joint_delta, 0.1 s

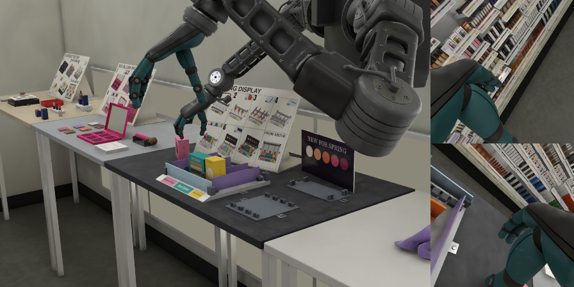R joints 82 94 -122 81 130 -13 -67, 409 -691 128, 8 -28 -96, 96 27 0, 62, tips 15 8 124, 23 85 126, 6 85 125, -10 40 66. L joints 33 61 -11 132 58 -98 42, 460 302 433, 0 0 -100, -100 0 0, 96, tips 15 12 123, 21 -106 124, 4 -106 125, -12 -107 122. Torso joints 531. Base. Camera 440 1359 617, -5 -97 -25, -100 7 -4

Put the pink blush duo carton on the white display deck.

R490435472369753496280501t500499500i500500500m500500500r500500499 B500500500
